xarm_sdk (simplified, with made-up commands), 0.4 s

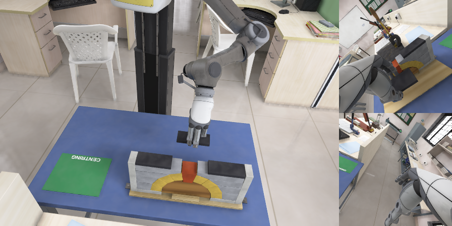R 489 -375 495, 0 0 -100, 100 0 0, 104, tips 9 -10 133, 25 112 135, 7 113 135, -11 113 131. L 569 479 189, 0 1 -100, -97 -24 0, 43, tips 13 -19 134, 25 -78 135, 6 -78 135, -11 -47 60. Base. Camera 1141 606 799, -70 -27 -66, -39 92 4
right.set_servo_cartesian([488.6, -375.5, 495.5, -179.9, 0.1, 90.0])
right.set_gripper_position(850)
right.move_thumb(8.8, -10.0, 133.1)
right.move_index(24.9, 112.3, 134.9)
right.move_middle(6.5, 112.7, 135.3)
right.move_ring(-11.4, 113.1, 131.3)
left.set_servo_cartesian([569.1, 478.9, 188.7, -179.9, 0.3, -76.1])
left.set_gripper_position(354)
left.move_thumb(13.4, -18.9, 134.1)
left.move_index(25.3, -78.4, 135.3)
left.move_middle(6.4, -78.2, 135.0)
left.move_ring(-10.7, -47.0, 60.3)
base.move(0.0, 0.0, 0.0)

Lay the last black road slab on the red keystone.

right.set_servo_cartesian([488.7, -375.6, 495.3, -179.8, 0.0, 90.0])
left.set_servo_cartesian([657.8, 500.7, 209.1, -179.4, 0.3, -74.2])
left.set_gripper_position(231)
left.move_thumb(12.4, -33.0, 132.0)
left.move_index(24.6, -71.8, 134.2)
left.move_middle(6.1, -71.4, 133.1)
left.move_ring(-10.7, -47.1, 60.2)
base.move(0.1, 0.0, 0.0)
